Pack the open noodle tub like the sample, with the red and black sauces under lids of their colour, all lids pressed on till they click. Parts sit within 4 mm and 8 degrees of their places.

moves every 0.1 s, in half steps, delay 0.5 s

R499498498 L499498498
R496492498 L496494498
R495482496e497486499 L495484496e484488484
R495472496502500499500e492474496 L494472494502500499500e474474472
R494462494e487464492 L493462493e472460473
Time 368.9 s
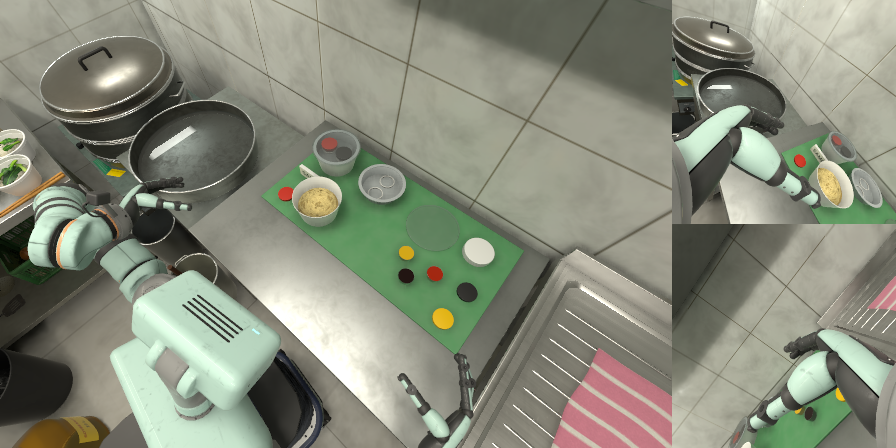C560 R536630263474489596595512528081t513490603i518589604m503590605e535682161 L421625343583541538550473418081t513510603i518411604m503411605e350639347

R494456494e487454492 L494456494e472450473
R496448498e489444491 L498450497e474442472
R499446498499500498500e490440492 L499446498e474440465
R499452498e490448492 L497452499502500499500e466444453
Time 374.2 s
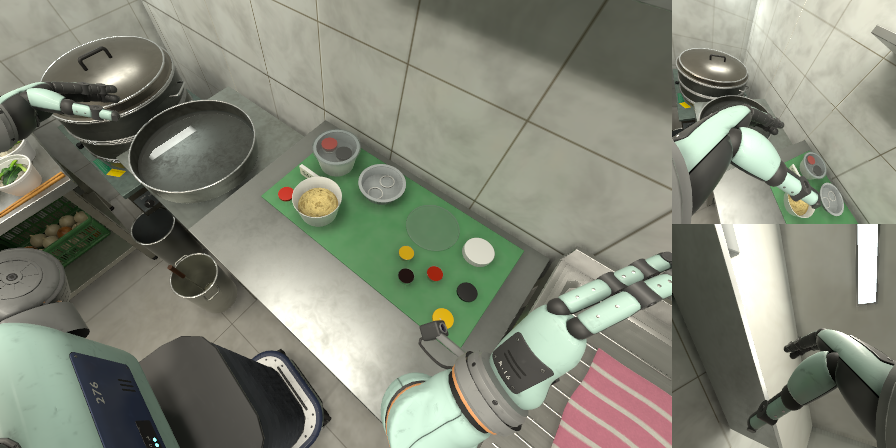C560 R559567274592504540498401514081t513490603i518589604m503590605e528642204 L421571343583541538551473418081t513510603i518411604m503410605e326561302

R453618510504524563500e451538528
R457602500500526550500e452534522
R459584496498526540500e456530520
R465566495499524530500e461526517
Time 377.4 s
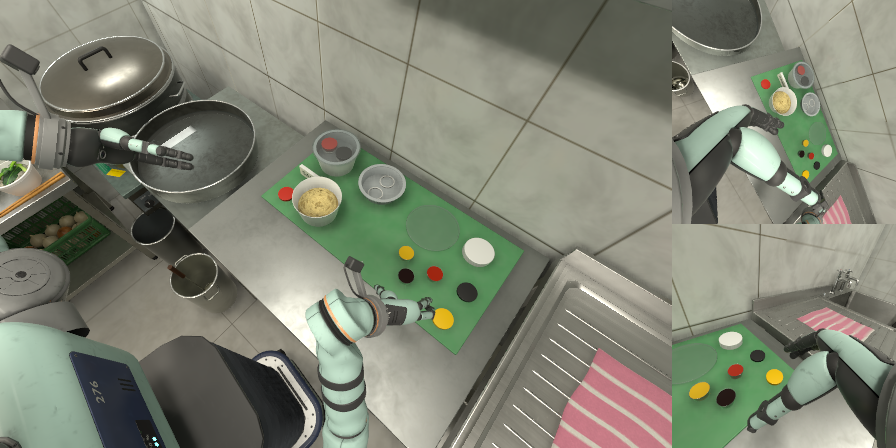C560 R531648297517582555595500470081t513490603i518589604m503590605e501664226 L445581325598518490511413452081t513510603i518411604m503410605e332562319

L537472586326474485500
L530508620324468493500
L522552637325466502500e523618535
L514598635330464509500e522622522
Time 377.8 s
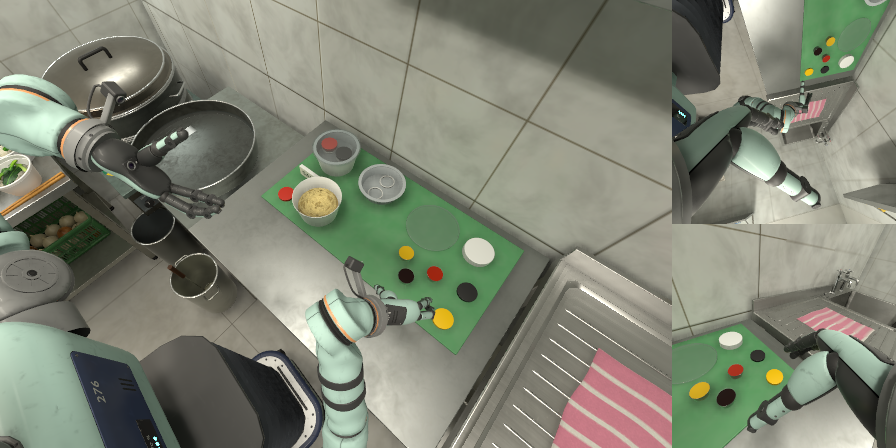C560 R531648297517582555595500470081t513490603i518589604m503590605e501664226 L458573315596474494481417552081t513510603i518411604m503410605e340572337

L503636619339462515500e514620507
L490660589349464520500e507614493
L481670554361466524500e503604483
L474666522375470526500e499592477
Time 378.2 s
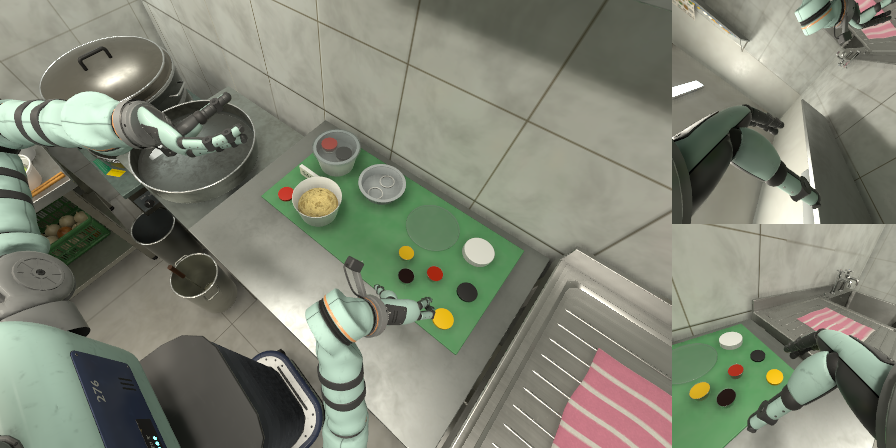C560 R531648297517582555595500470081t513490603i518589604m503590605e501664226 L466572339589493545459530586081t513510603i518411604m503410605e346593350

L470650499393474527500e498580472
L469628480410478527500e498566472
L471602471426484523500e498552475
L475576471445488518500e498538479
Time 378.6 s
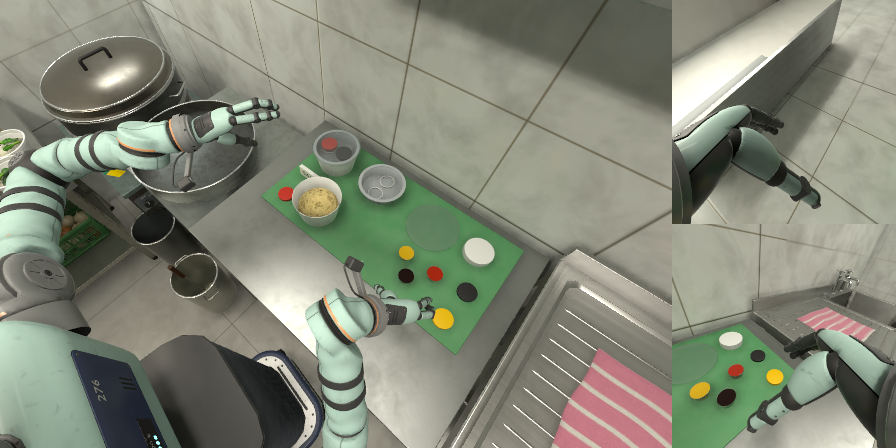C560 R531648297517582555595500470081t513490603i518589604m503590605e501664226 L465606362574558535440580494081t513510603i518411604m503410605e349619352

L482550476461492514500e500524486
L490526485480496509500e500512493
L496508491492500503500e501504497
L499498496498500501500e503500501
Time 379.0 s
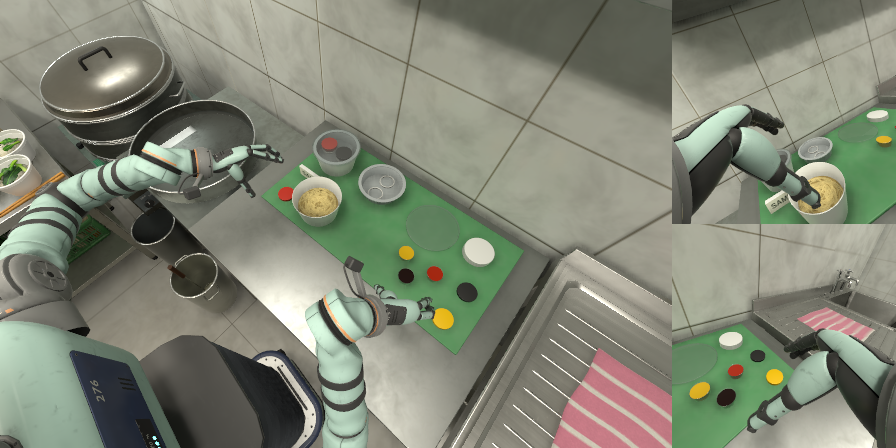C560 R531648297517582555595500470081t513490603i518589604m503590605e501664226 L458638360558581490436538433081t513510603i518411604m503410605e348637346

hold
hold
hold
hold
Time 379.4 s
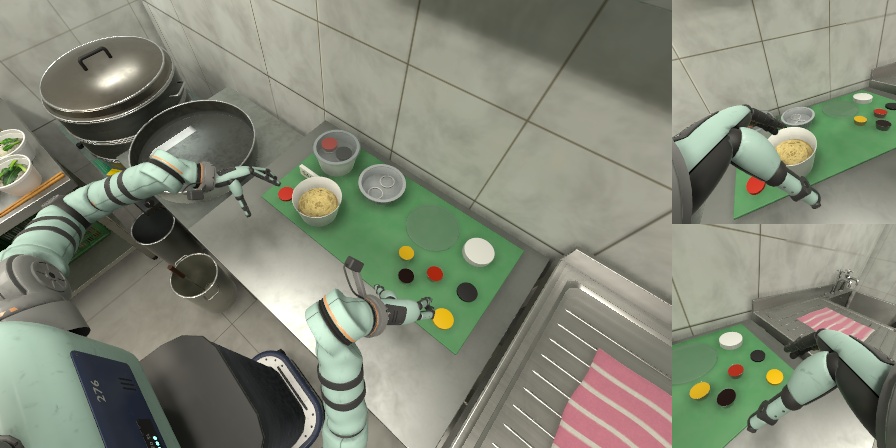C560 R531648297517582555595500470081t513490603i518589604m503590605e501664226 L455649355553580472437514423081t513510603i518411604m503410605e348644342

L499494496
L498492494
hold
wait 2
B505501503
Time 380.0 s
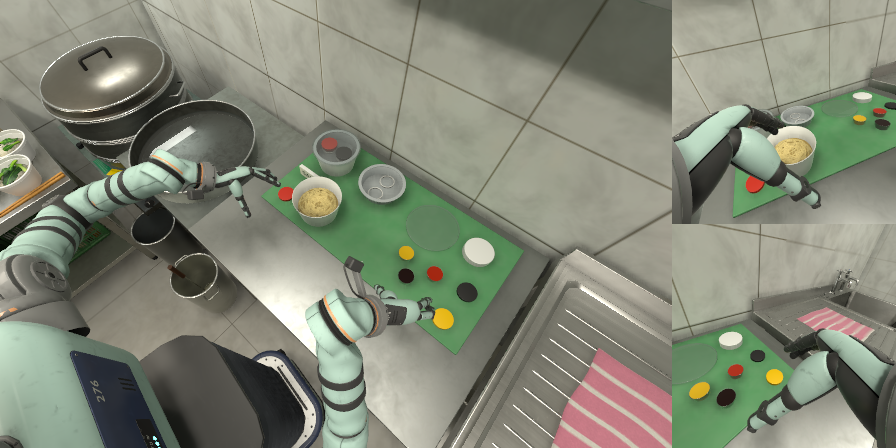C560 R531648297517582555595500470081t513490603i518589604m503590605e501664226 L455648356553580471437514423081t513510603i518411604m503410605e348644342

B517502508
B531505515
B542507521
B550508525
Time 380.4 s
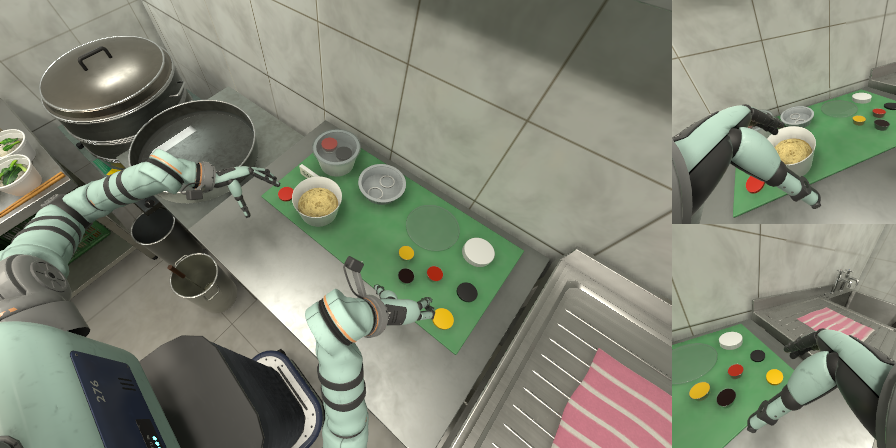C560 R531648297517582555595500470081t513490603i518589604m503590605e501664226 L455648355553580471437514423081t513510603i518411604m503410605e348643342

B554509527
B552509526
B545507522
B535505517
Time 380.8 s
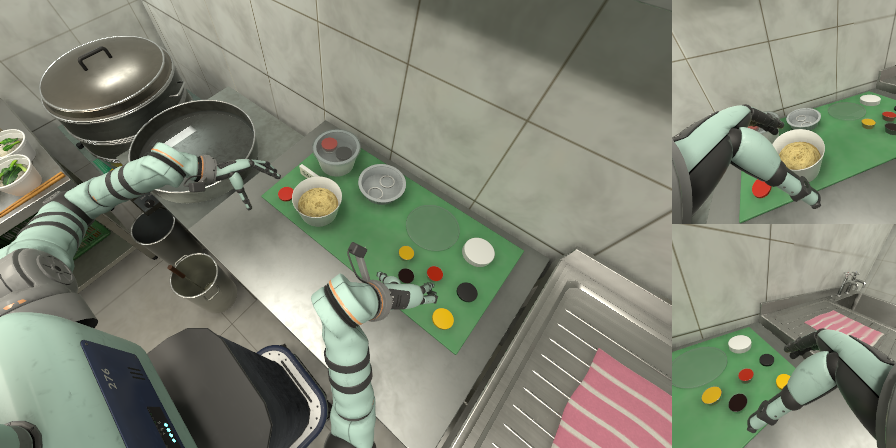C560 R534647307516581556596500473081t513490603i518589604m503590605e506664234 L456647362554580474440515421081t513510603i518411604m503410605e350643346

B521503511
B508501504
hold
hold
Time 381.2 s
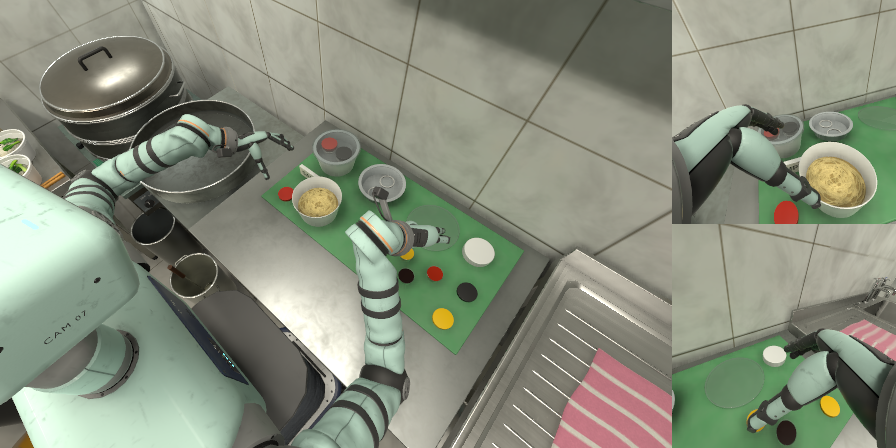C560 R544649337511582556598500481081t513490603i518589604m503590605e520664259 L462649386555580477446513417081t513510603i518411604m503410605e356643358

hold
hold
hold
hold
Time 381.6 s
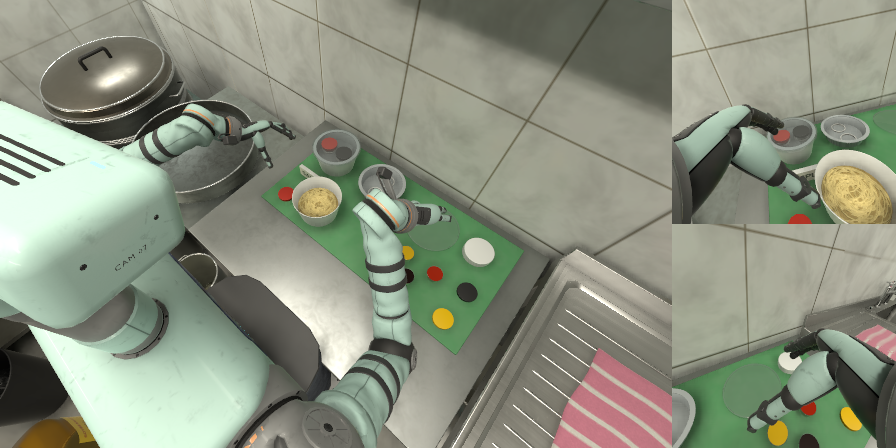C560 R546648345509582556599500484081t513490603i518589604m503590605e525664271 L462648392556580479449514415081t513510603i518411604m503410605e357643364

hold
hold
E495512
E483539
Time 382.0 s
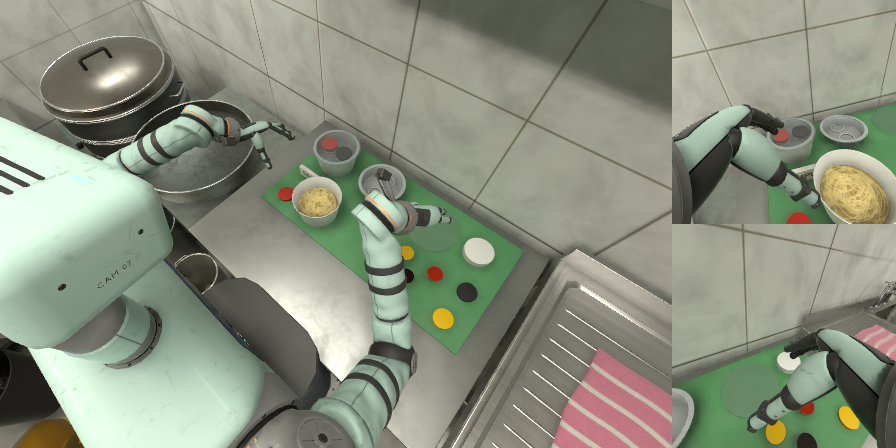C560 R546648345509582556599500484081t513490603i518589604m503590605e526664271 L462648392556580479449514415081t513510603i518411604m503410605e358643364

E468572
E456598
E451609
E455600
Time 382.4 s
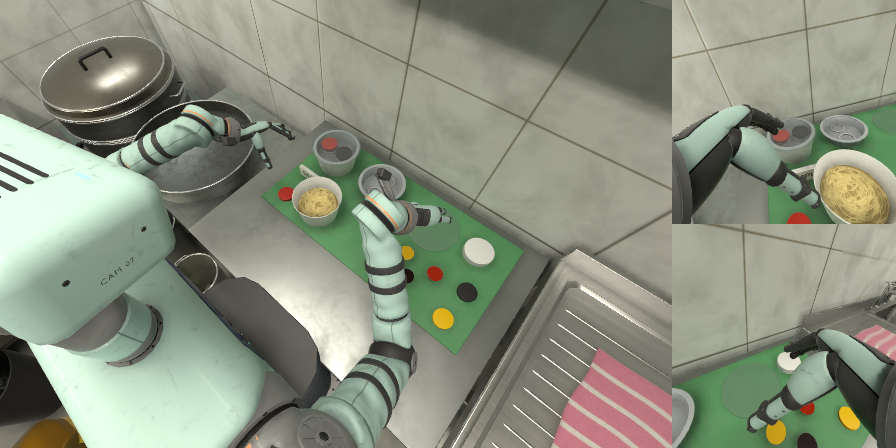C560 R545648345509582557599500484081t513490603i518589604m503590605e526664271 L462648392556580479449514415081t513510603i518411604m503410605e358643364

E468572
hold
hold
hold
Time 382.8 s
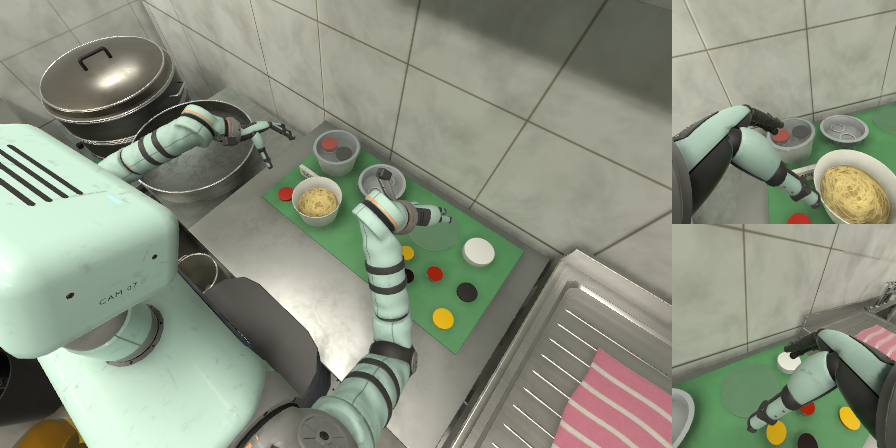C560 R546648345509582556599500484081t513490603i518589604m503590605e526664271 L462648392556580479449514415081t513510603i518411604m503410605e358643364

hold
hold
hold
hold
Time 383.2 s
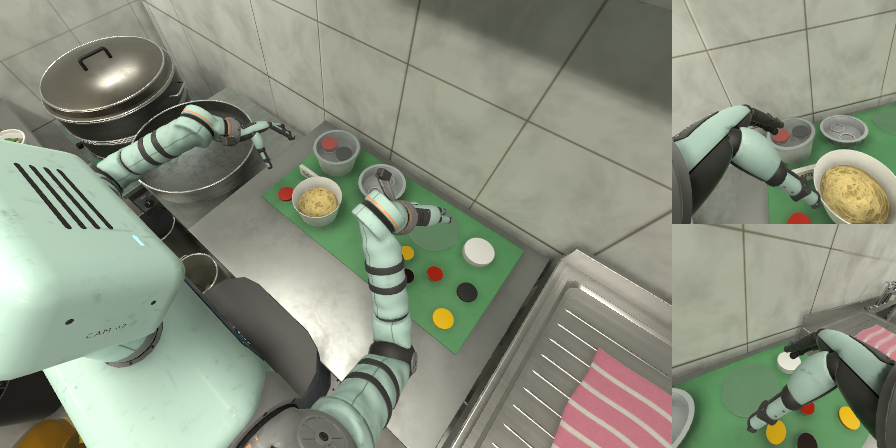C560 R545648345509582557599500484081t513490603i518589604m503590605e526664271 L462648392556580479449514415081t513510603i518411604m503410605e358643364

Rm500499500
Ri498500500m500487500
Ri497500500m500460488
Ri496500500m501453471
Ri497500500m502464460
Ri498500500m502484468
Rm501495484
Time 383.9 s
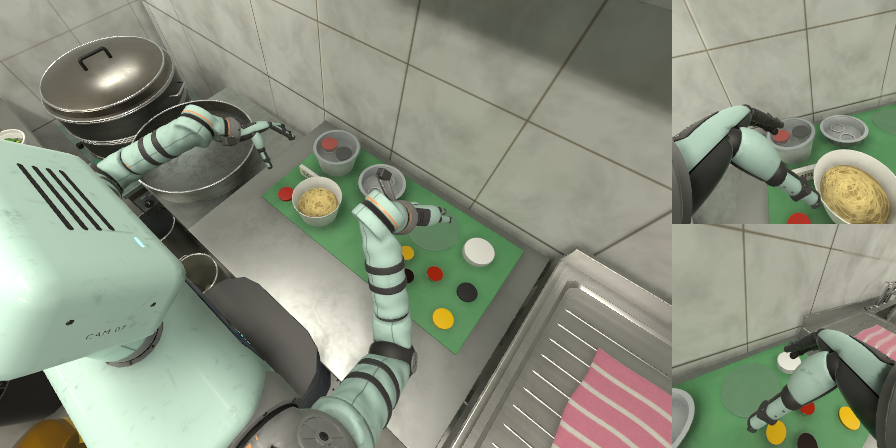C560 R546648345509582557599500484081t513490603i518589604m503589605e526664271 L462648392556580479449514415081t513510603i518411604m503410605e358643364

hold
hold
R495510512t500505501i500495501m500500499 L509504516499502501500
R489526529t500509500i500490499 L519512536497504503500
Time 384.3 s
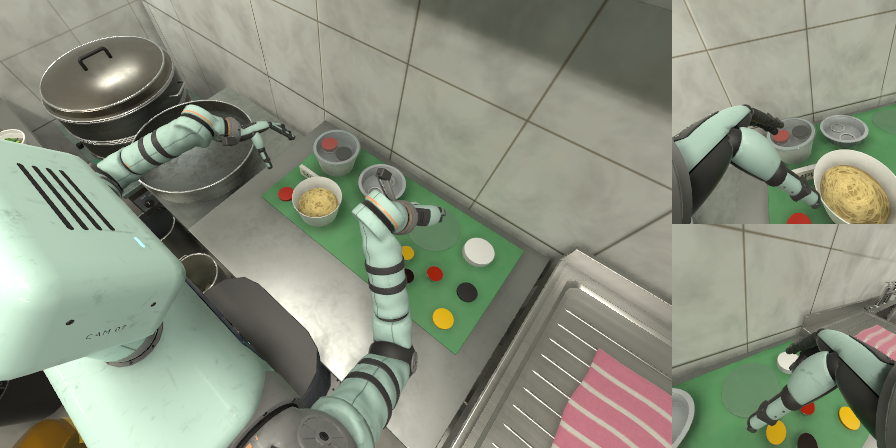C560 R546648345509582557599500484062t513490603i514589604m505539572e526664271 L462648392556580479449514415081t513510603i518411604m503410605e358643364

R482544549t500510497i500491498 L528522558497506503500
R477556564i500493495e513482515 L536530575496508504500
R474562569t500505494i500496494e510478523 L542534586496508504500
R474564569t500505497i500497499e501476531 L544534587496508504500
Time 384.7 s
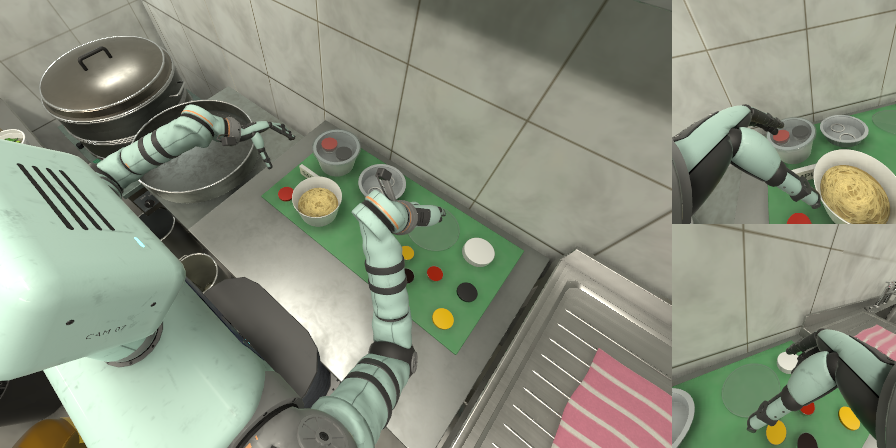C560 R545648345509582557599500484060t513490603i513589604m505537563e526664271 L462648392556580479448514416081t513510603i518411604m503410605e358643364

R472564571t500513499i500488499m500500498e494474538 L541532587496508504500
R472562571t500502499i500498500m499500500e486472545 L541532587496508504500
R472560568t500507499i500493498m500500499e479470549 L540532586497508506500
R474556564t501510498i501491498m500500497e473468548 L539530578498508504500
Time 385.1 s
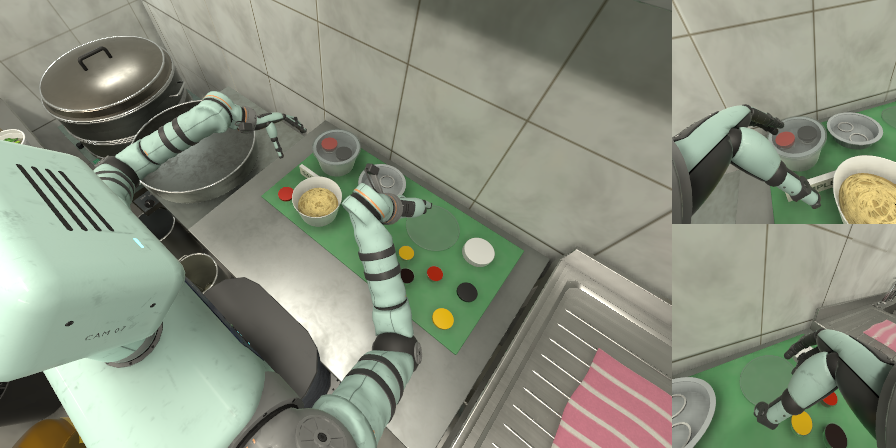C560 R541659358510582556599500483043t513501601i513577601m505537562e527661273 L469654407552581473443509418081t513510603i518411604m503410605e366643370

R479542549 L531522558498506504500
R487526531t499492499i499509499m500500502 L521512538500502503500
R492510512t499487499 L509502516501500501500
Rm500500503
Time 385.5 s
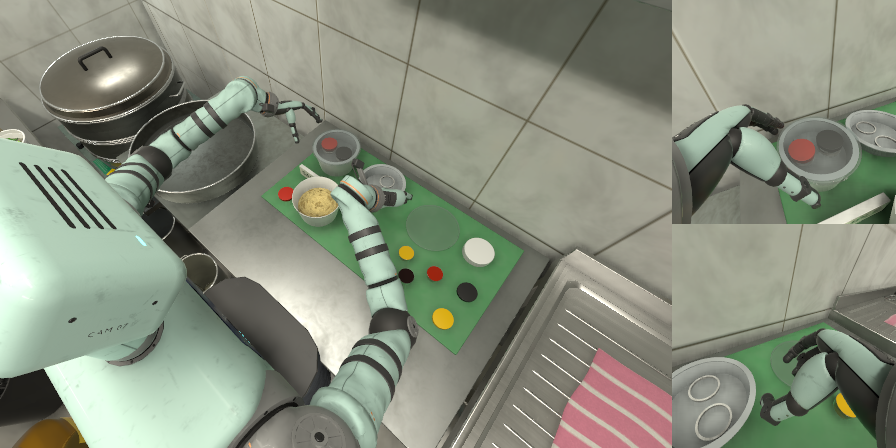C560 R535674374510582556599499483032t513508599i513570600m505537562e526656281 L478663427548581465437503422081t513510603i518411604m503410605e384644377

hold
hold
R504508510
R506520522
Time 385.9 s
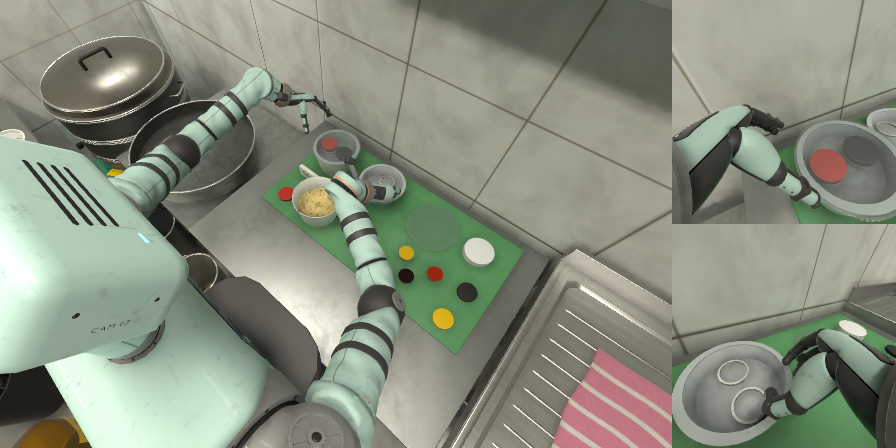C560 R531684385510582556599500483027t513512598i513567598m505537561e520650290 L484668440544581461434500425081t513510603i518411604m503410605e402640382

R503522521e489472526
R503520516e492470524
R504516507e489484515
R501514499e488498505
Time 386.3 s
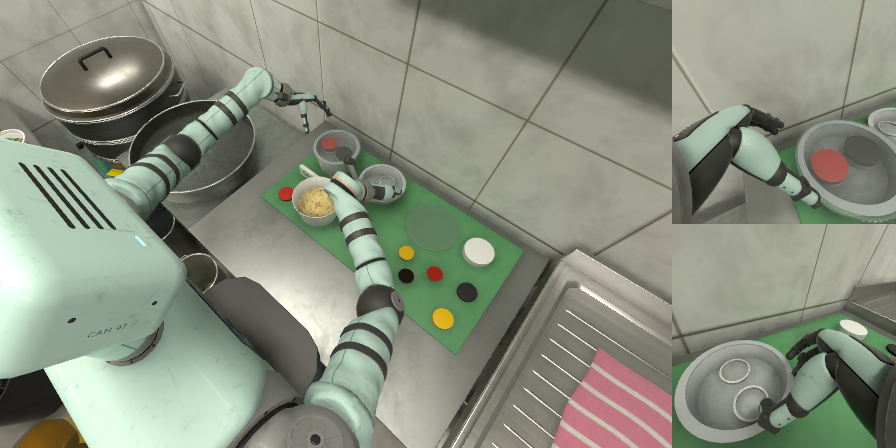C560 R531684385509582557599500484040t513504597i512575598m505537562e519650291 L483667440544581461434500425081t513510603i518411604m503410605e403639382

R498508489
R497500481
R497498479
R496498474
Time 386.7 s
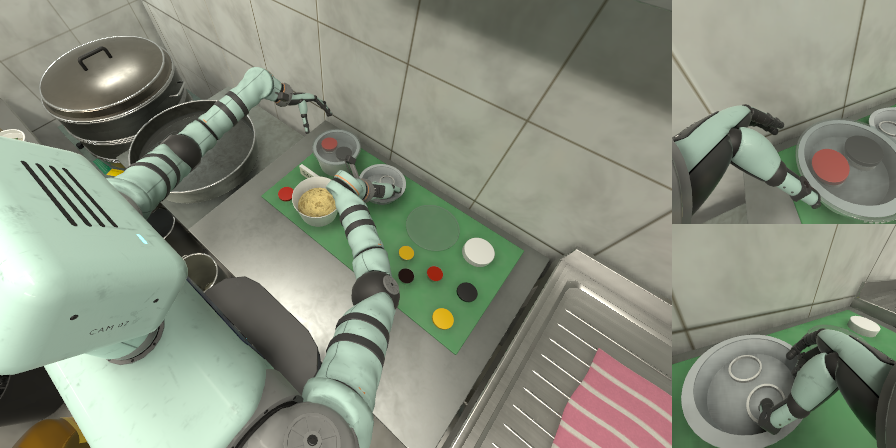C560 R532689390510582557599500483040t513503597i512575598m505537562e517645295 L483668440544581461434500425081t513510603i518411604m503410605e403639382

R496496469
R495500462
R492502459
R492502459t497500500
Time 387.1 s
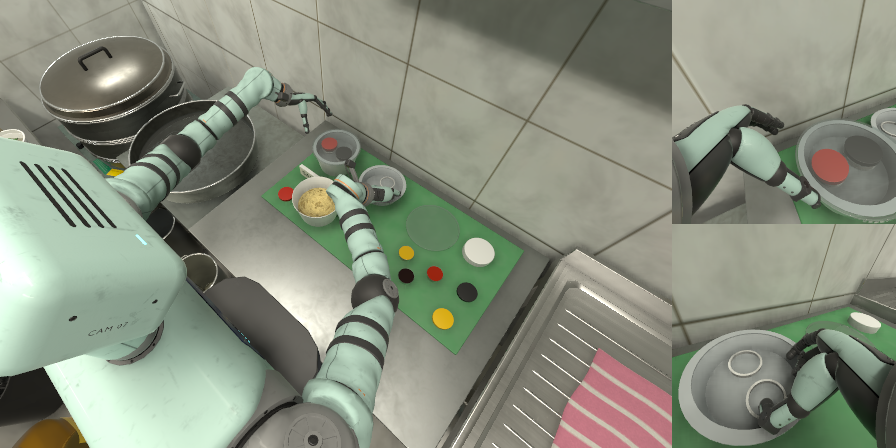C560 R531691388509582557599500484040t513503597i513575598m505537562e517646294 L483668440544581461434500425081t513510603i518411604m503410605e403639382

R495500462
R494498460t499500500
R494498460e511518471
R494496460t501500500
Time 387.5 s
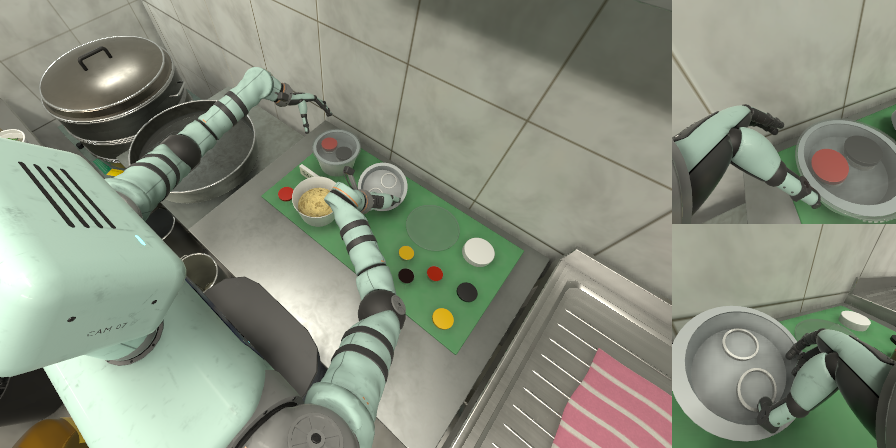C560 R530691381509582557599500484039t514504597i513575598m505537562e520652289 L483667440544581461434500425081t513510603i518411604m503410605e403639382

R494496460
R494498460
R493498463
R494498470
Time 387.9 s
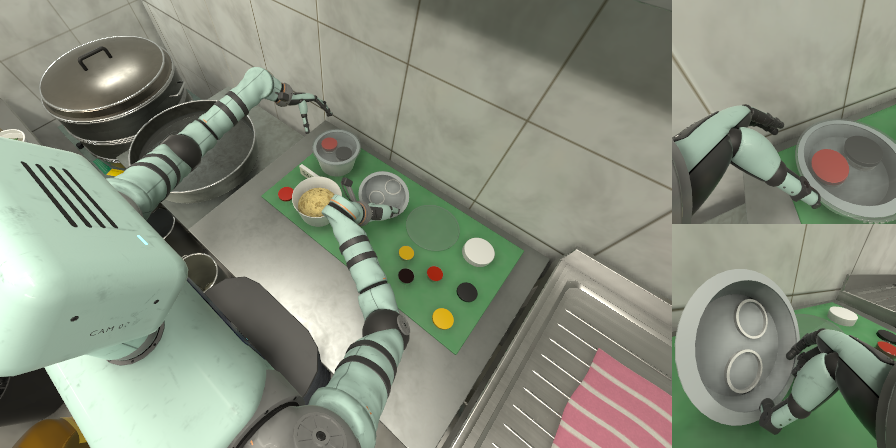C560 R529691373509582557599500484039t512504597i512575598m505537562e522658281 L484668440544581461434500425081t513510603i518411604m503410605e403639382

R497498481
hold
hold
hold
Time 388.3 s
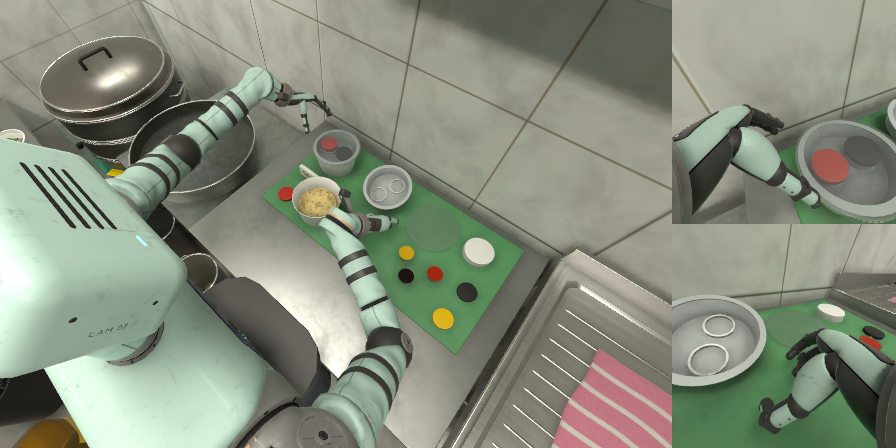C560 R527691364509582557599500484039t513504597i512575598m505537562e524663274 L483667440544581461434500425081t513510603i518411604m503410605e403639382

hold
hold
Li499500500m500506500
Li498500500m500528495
Li496500500m501547477
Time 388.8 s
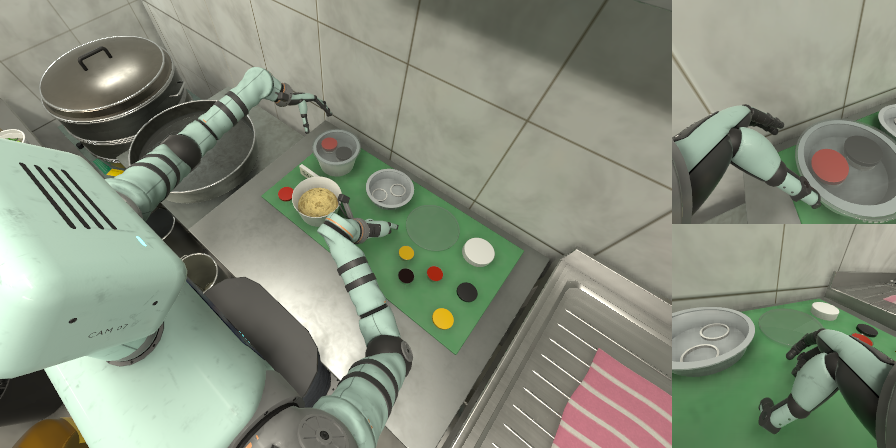C560 R527691361509582557599500484039t513504597i512575598m505537562e524665270 L483668440544581461434500425081t513510603i518411604m503410605e403639382

Li496500500m501544464
Lm503525466
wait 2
Lm500501495
R500494497 L503498494t500498501i500503501
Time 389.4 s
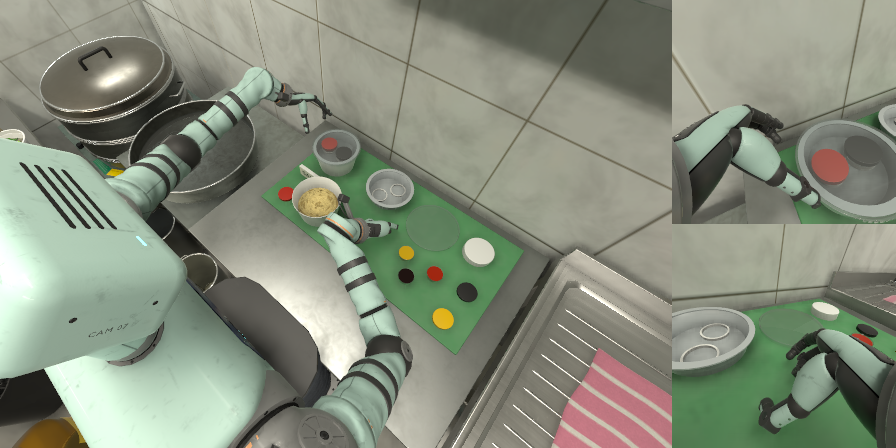C560 R527691361509582557599500484039t513504597i512575598m505537562e524665270 L483668440544581461434500425073t513510603i516411604m502438599e403639382

R500480497e507494505 L512500484501500501500t500492501i500508499
R504466499500498500500 L526502469503498503500t500490498i500512494m500500499
R511470503499490499500 L542504451505492506500t500488494i500507495
R517482509496480498500 L556502436508490512500i499503494
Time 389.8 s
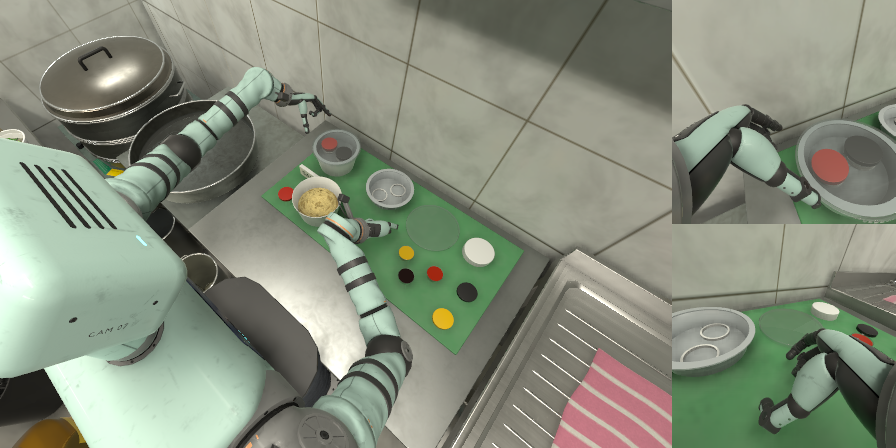C560 R527691361509582557599500484039t513504597i512575598m505537562e524665270 L483668440544581461434500425060t513510603i513412604m505463566e403639382

R522492512492472497500 L565502428509490513500
R528496516492470497500e536476495 L567502426511488515500t497502499i500504500e533512489
R530494519492468497500e534472496 L569502424511488515500t500494500i501514499m500500498
R529492520493466495500e543464499 L568506423509488513500t499511499i500500499m500499500
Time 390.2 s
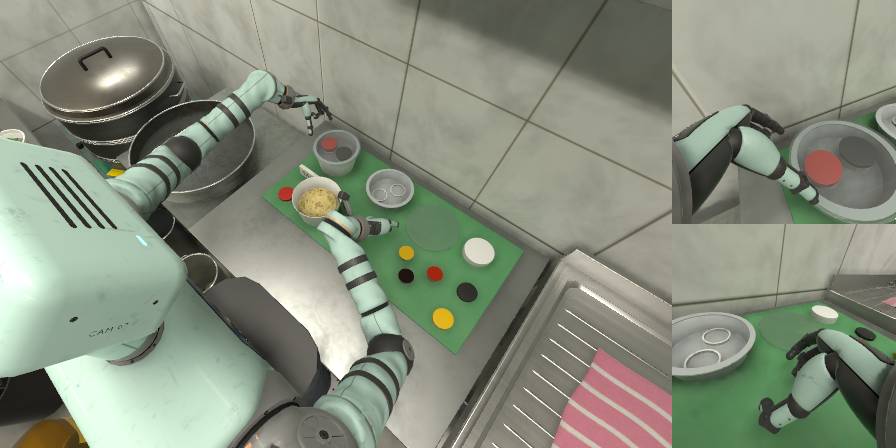C560 R527688361509582556599500484039t513504597i512575598m505537562e525664271 L487668437543582462434500425050t512505604i513422604m505464563e403641381

R527492518493466495500e544460501 L566514424511486515500t499507497
R529490517492466497500e541458501 L563524430512486516500t499505492m500500501
R527490518492468497500e535458503 L554540440511488515500
R526490517492468497500 L541552453508490512500t500493499i501506500
